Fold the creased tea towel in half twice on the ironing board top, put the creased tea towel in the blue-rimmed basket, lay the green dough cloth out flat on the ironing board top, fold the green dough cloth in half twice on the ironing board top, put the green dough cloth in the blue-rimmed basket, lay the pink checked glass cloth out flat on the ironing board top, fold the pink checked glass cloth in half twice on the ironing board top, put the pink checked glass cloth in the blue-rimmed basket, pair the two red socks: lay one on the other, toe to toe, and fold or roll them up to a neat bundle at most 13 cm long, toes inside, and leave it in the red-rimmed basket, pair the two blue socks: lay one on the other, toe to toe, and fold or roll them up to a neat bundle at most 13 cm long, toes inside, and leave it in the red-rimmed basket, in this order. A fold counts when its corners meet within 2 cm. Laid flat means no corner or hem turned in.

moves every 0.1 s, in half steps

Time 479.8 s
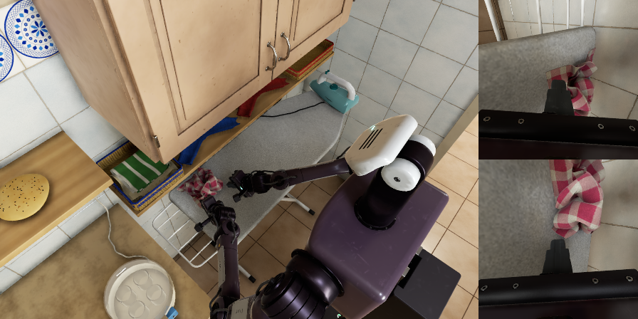C554 R482805439442571540442429540000e599733416 L458805414457571556457429556000e490740297

R484510508 L491508513
R482510509 L491510513
R482510509 L490510516
R479510508 L488508517
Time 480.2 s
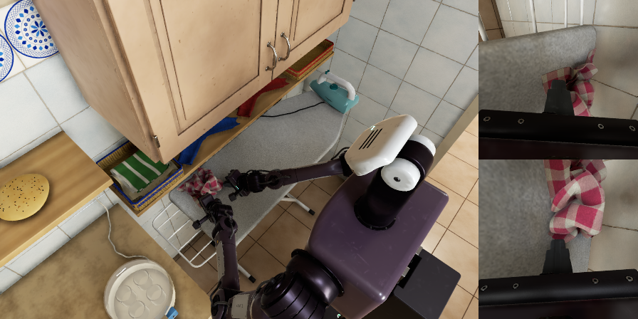C554 R478807441442571540442429540000e594734415 L455807418457570556457429556000e491739302

R479510506 L490510516
R481510503 L491512513
R487512500 L493512508
R492512497 L496510502
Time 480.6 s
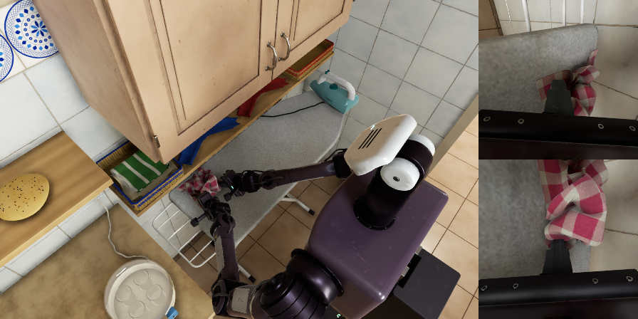C554 R474810443442571540442429540000e589734414 L453811422457571556457429556000e491738307

R496510497 L500510500
R499506498
hold
hold
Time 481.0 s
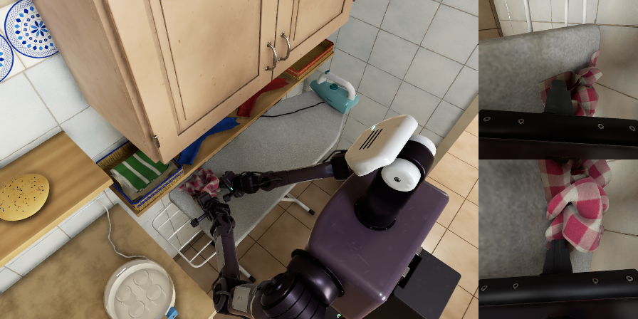C554 R473812443442571540442429540000e587734413 L453812422457570557457429556000e492738308

hold
hold
R508502498 L504500494
R517502498 L508500489
R526502498 L513500482
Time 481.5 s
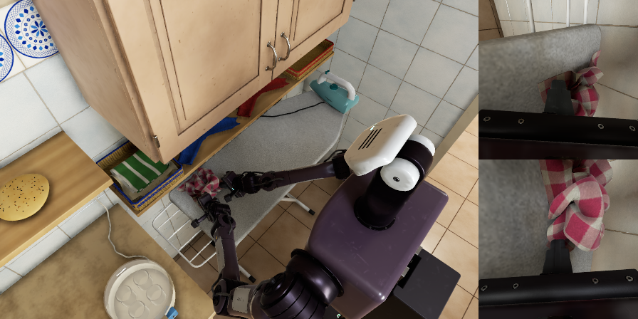C554 R475812443441570540442429540000e588734413 L453812421457570557457429556000e492738307

R530502498 L518500478
R532502497 L518500478
R535502498 L516500478
R532502497 L516502478
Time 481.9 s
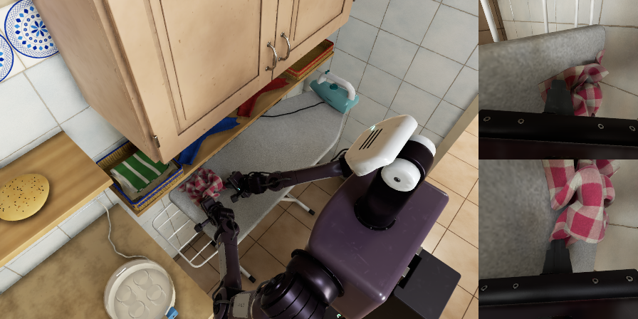C554 R481812442441570540442429540000e594734414 L457812416457570557457429556000e492740302

R532502497 L516502478
R532502497 L516502478
R531502495 L518502478
R531502495 L518502478
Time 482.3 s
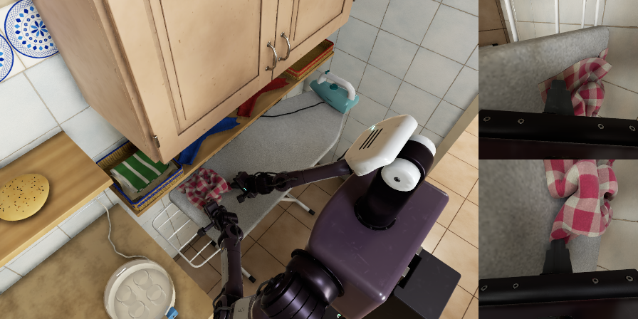C554 R487812442441570540442429540000e600734415 L460812412457570557457429556000e492741297

R533502494 L518502478
R533500494 L516502478
R531500495 L516502478
R529500496 L519502479
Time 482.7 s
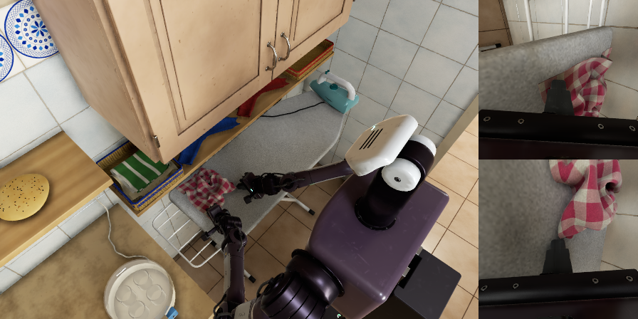C554 R494812441442571540442429540000e606733416 L464812408457570557457429556000e493741293

R529498494 L518502478
R529500492 L516502478
R528498493 L516502478
R526498494 L518502478
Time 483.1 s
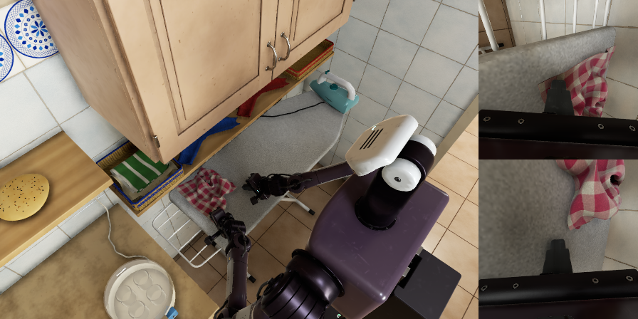C554 R500812440442571540442429540000e612732417 L467812404457570557457429556000e493741289

R528500493 L516502478
R521498494 L513502482
R516498496 L509502487
L505502493
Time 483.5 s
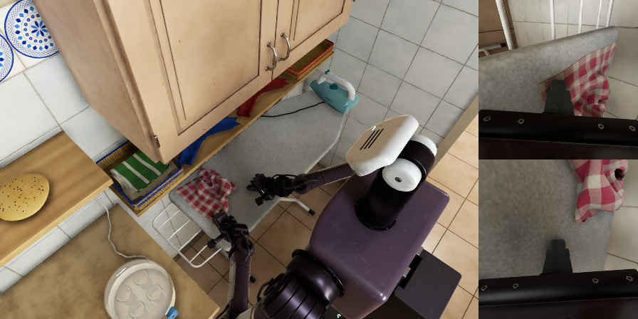C554 R504812439442571540442429540000e616730417 L469812401457570557457429556000e494741286

R503498496
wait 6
R501498497
hold
hold
R504496498500498500500 L506502490
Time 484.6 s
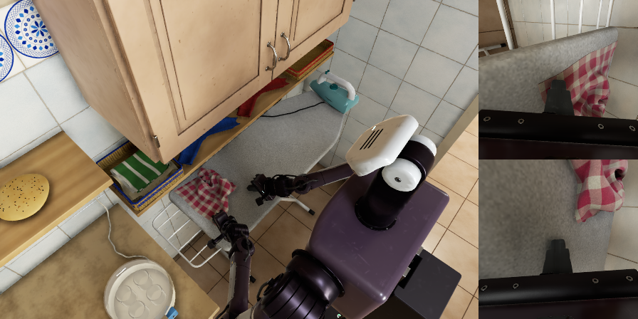C554 R504812439442571540441429540000e616730417 L469812401457570557457429556000e494741286

R504494500500496500500 L511502486
R503490501501492502500 L515502481
R500488500501490502500 L520502477
R500488500501488502500 L520502474
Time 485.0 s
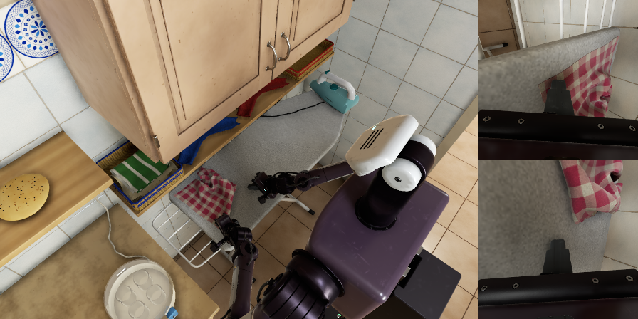C554 R505810439439570536440429536000e618728419 L473812397457570557457429556000e494741283

R501490502501488502500 L519500475
R500492504500490500500 L519502475
R498492501500490500500 L520502477
R498494501501488502500 L520500477
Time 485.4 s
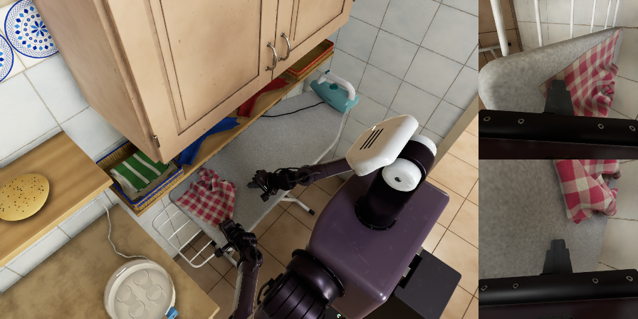C554 R505809440435570531437428530000e619726421 L477812393457570557457429556000e494741279

R497496499501486502500 L520500477
R496496500501486502500 L520502477
R494496501501486502500 L520502477
R494498501501484502500 L520500477
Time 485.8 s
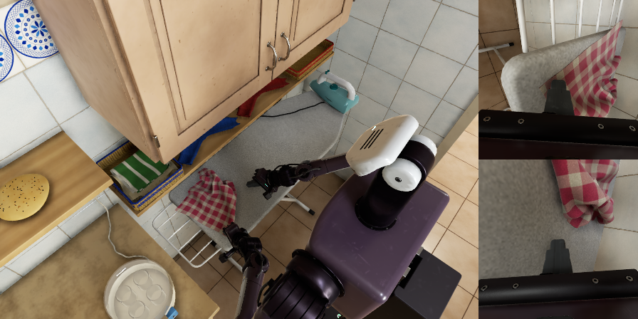C554 R503808441431569524435427523000e619724423 L481812388457570557457429556000e495741275

R493496504501484502500 L521502476
R494496505501486502500 L521502476
R493496504501486502500 L520500477
R491498505501484502500 L520500478
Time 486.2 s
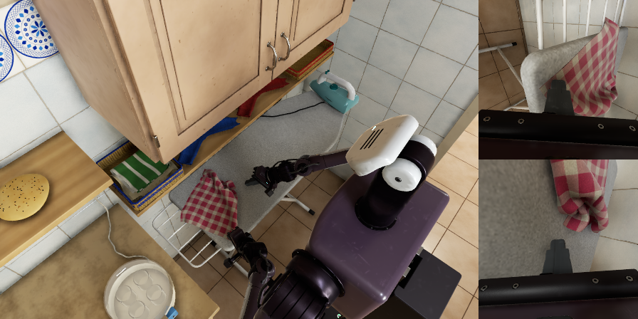C554 R502808442428567516434426515000e618723424 L485812383457570557457429556000e496740272

R489498505501484502500 L520502478
R492498502500488500500 L518502482
R495496503500492500500 L512500485
hold
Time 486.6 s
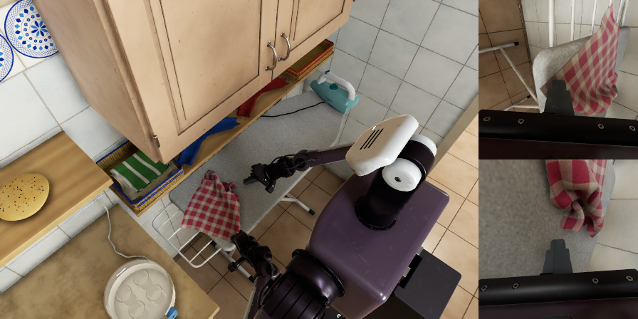C554 R500808443427567510434426509000e616722426 L488812380457570557457429556000e497740269

R499498498500498500500
L501502497
hold
hold
R495500496
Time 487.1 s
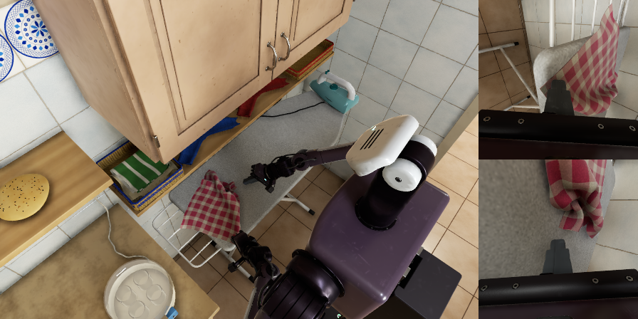C554 R500808443427567510433426509000e615722426 L488812380457570557457429556000e497740269

R489502492
R484502490
R479502490
R479504490
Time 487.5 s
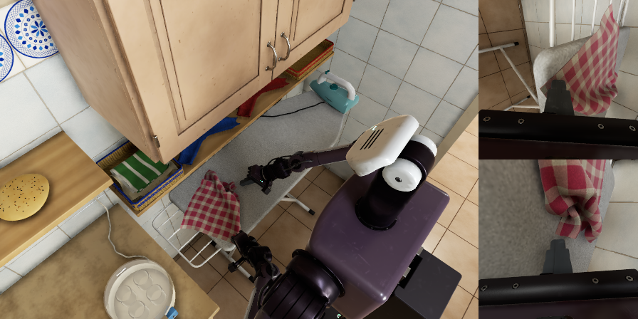C554 R496809442427567510433426509000e612724426 L488812380457570557457429556000e497740269

R479504490
R480502492
R479502495
R478500493
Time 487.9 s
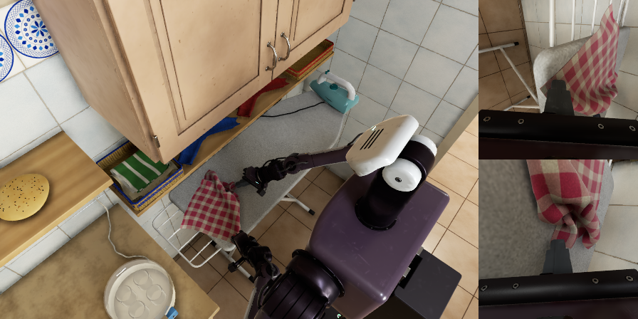C554 R491810441427567510433426509000e608725425 L488812380457570557457429556000e497740269

R479500495
R478500496
R476500497
R479500497
